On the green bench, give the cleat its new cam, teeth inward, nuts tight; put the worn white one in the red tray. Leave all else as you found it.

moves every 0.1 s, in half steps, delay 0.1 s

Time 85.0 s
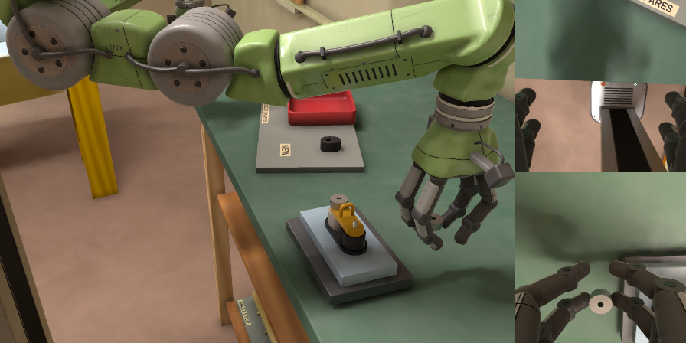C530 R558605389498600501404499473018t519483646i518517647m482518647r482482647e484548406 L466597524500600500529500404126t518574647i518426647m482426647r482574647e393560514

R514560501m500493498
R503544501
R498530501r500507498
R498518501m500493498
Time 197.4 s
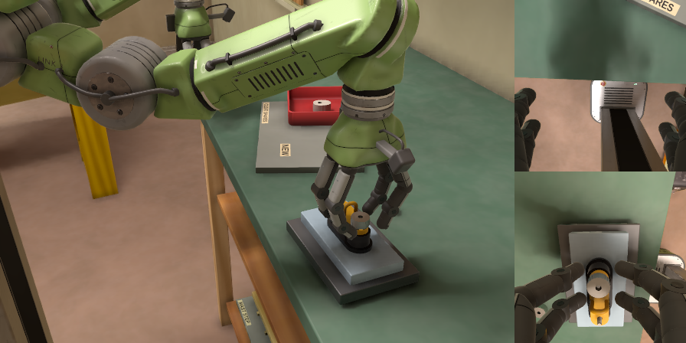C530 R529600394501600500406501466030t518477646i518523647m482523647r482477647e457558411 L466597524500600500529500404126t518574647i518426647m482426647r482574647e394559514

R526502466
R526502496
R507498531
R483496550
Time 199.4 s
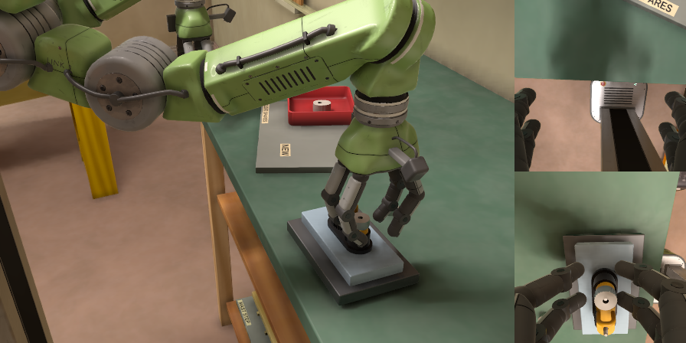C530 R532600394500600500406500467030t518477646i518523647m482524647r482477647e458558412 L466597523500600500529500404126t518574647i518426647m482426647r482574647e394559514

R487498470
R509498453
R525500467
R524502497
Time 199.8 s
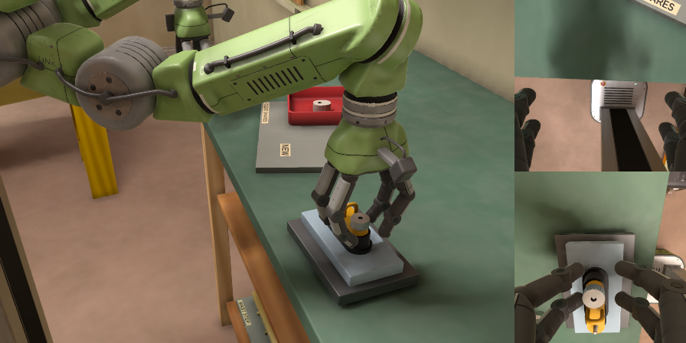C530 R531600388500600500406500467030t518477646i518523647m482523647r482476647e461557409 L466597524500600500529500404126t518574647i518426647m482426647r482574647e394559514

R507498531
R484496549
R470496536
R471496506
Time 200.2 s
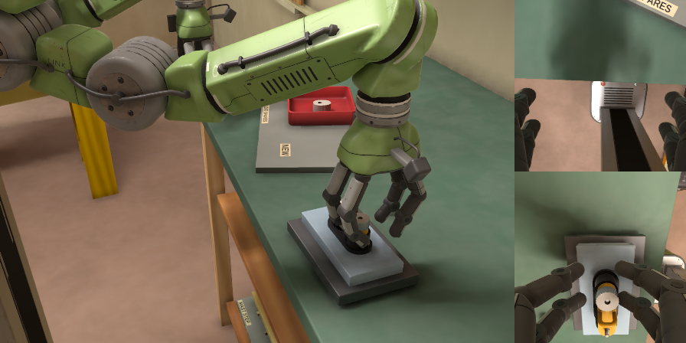C530 R532600394500600500406500467030t518477646i518523647m482524647r482477647e458558412 L466597523500600500529500404126t518574647i518426647m482426647r482574647e394559513

R489498469500502500500
R511500452
R525502467
R526502496
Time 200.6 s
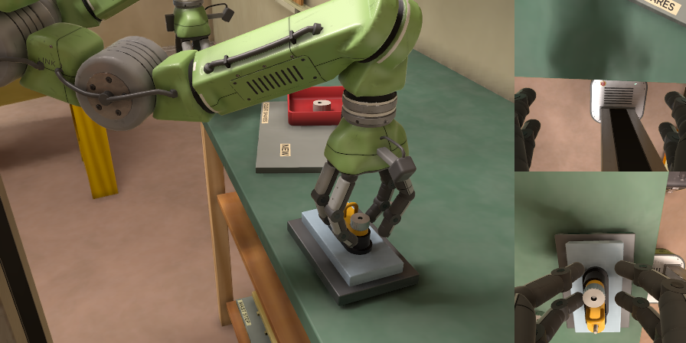C530 R532600388500600500405500468030t518477646i518523647m482523647r482476647e460557409 L466597524500600500529500404126t518574647i518426647m482426647r482574647e394559514

R506498529
R483496550
R470496536
R471496506
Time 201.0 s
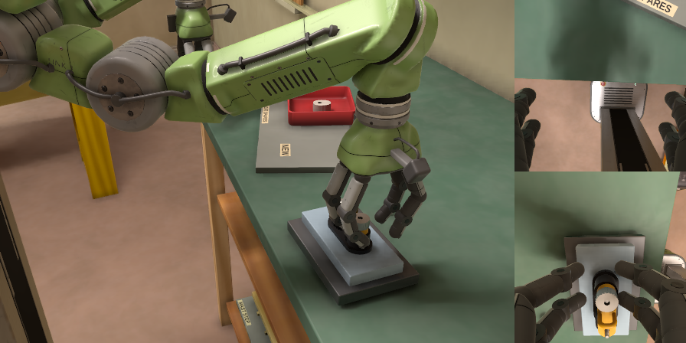C530 R531600395500600500405500468030t518477646i518523647m482524647r482477647e458558412 L466597524500600500529500404126t518574647i518426647m482426647r482574647e394559513

R489498469
R511502452
R525500467
R526500496
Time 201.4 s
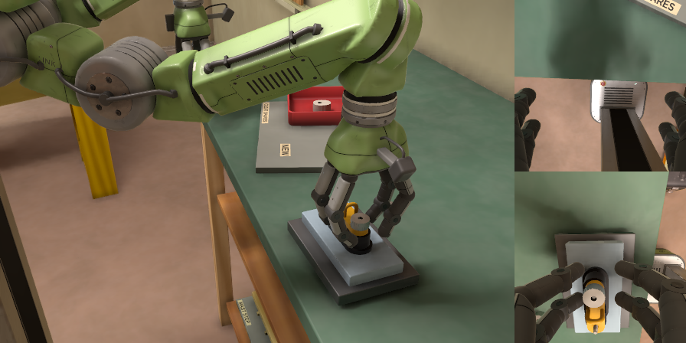C530 R531600388500600500405500468030t518477646i518523647m482523647r482476647e460557409 L466597524500600500529500404126t518574647i518426647m482426647r482574647e394559514

R506498529
R483496550
R470496536
R471498506
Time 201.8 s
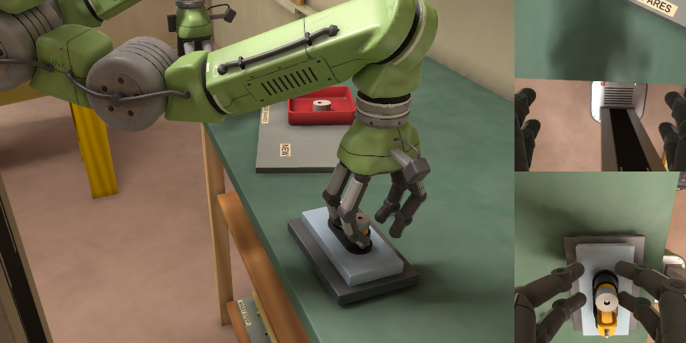C530 R531600395500600500405500468030t518477646i518523647m482524647r482477647e458558412 L466597524500600500529500404126t518574647i518426647m482426647r482574647e394559513

R489498469
R511500452
R525502467
R524502497
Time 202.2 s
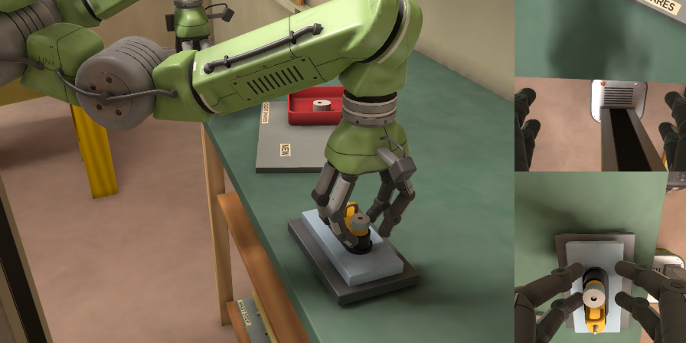C530 R531600388500600500405500468030t518477646i518523647m482523647r482476647e460557409 L466597524500600500529500404126t518574647i518426647m482426647r482574647e394559514

R507498531
R484496549
R470496536
R469496507
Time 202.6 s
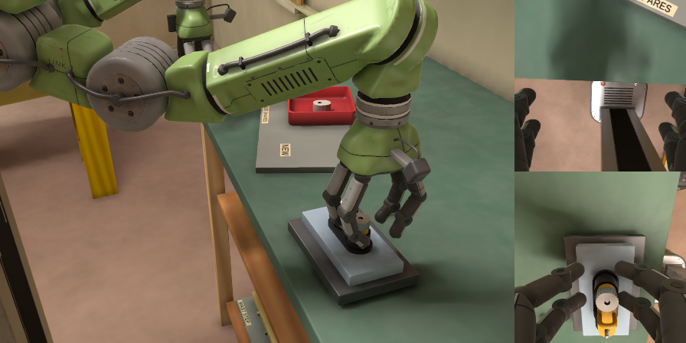C530 R532601394500600500405500468030t518477646i518523647m482524647r482477647e458558412 L466597523500600500529500404126t518574647i518426647m482426647r482574647e394559513

R489498469
R510500450
R525500467
R526500496
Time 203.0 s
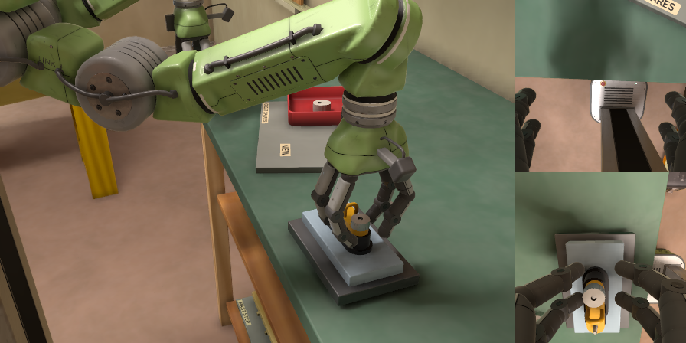C530 R532600388500600500405500468030t518477646i518523647m482523647r482476647e460557409 L466597524500600500529500404126t518574647i518426647m482426647r482574647e394559514

R507500531
R484496549
R478494534
R483494503m500498500
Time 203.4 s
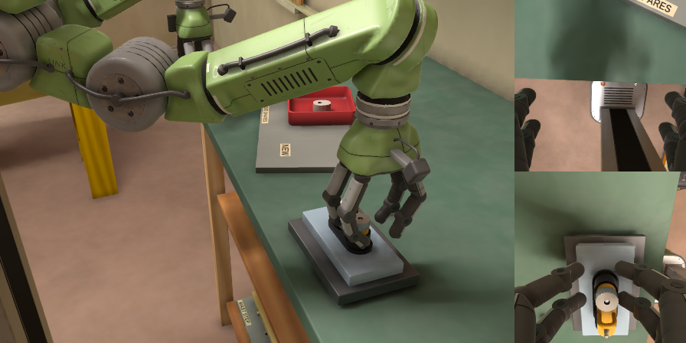C530 R532600394500600500405500468030t518477646i518523647m482524647r482477647e459558411 L466597524500600500529500404126t518574647i518426647m482426647r482574647e394559513

R494496485
R502500480
R504500486
hold
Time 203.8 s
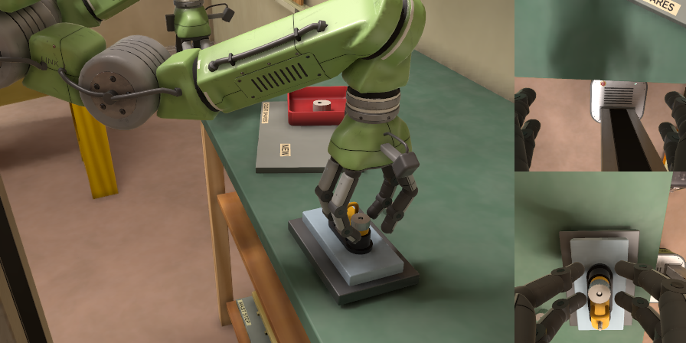C530 R531600392500600500405500468030t518477646i518523647m482523647r482477647e459557410 L466597524500600500529500404126t518574647i518426647m482426647r482574647e394559514

hold
hold
hold
hold
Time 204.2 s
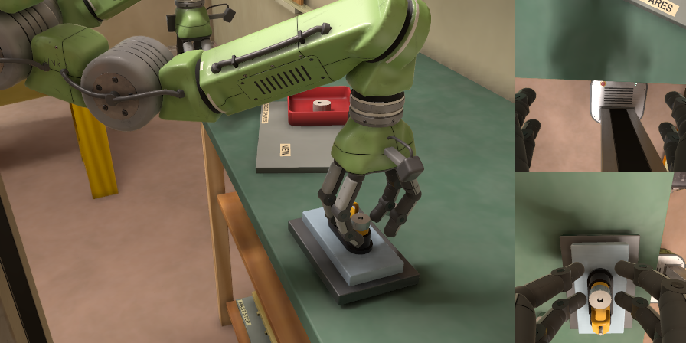C530 R531600391500600500405500468030t518477646i518523647m482523647r482477647e459557410 L466597524500600500529500404126t518574647i518426647m482426647r482574647e394559514

R506502487
R514504480500502500500
R506502510
R490500543
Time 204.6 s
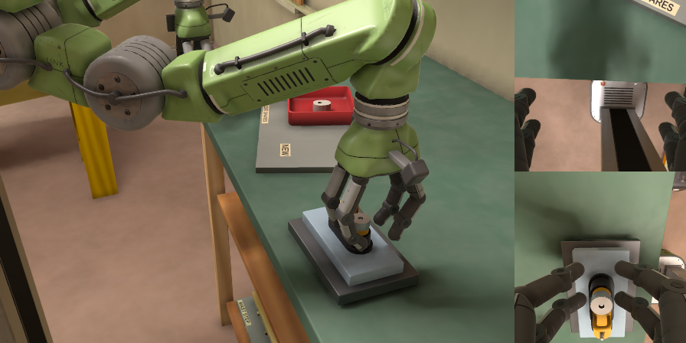C530 R533600389500600500405500469030t518477646i518523647m482523647r482477647e461557410 L466597524500600500529500404126t518574647i518426647m482426647r482574647e394559514

R475498533
R471496506
R488496472
R509500453
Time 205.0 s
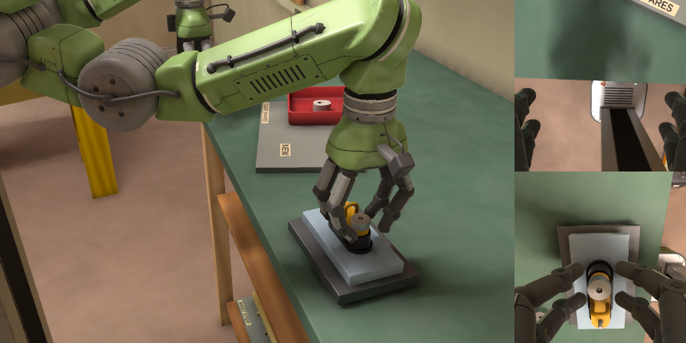C530 R529600393501600500405501469030t518477646i518523647m482523647r482477647e457558411 L466597524500600500529500404126t518574647i518426647m482426647r482574647e394559514

R524500465
R525500495
R508500530
R485498550
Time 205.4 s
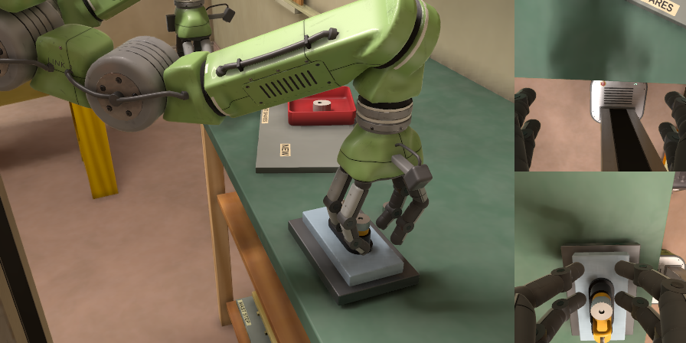C530 R534601389500600500405500469030t518477646i518523647m482523647r482476647e461557410 L466597523500600500529500404126t518574647i518426647m482426647r482574647e394559514

R470496536
R469496507
R487498470
R510500450
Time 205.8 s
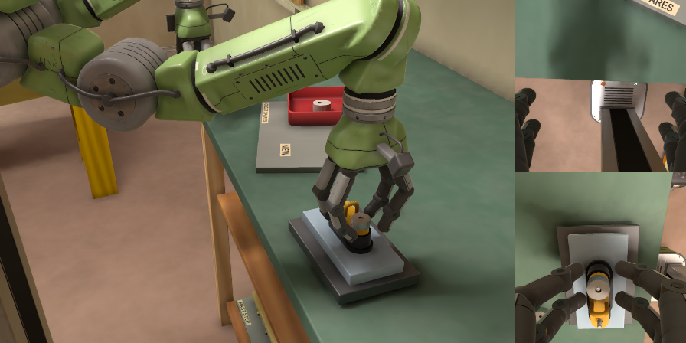C530 R529600393501600500405501469030t518477646i518523647m482523647r482477647e457558411 L466597524500600500529500404126t518574647i518426647m482426647r482574647e394559514

R525500464
R526500496
R507500531
R484498549
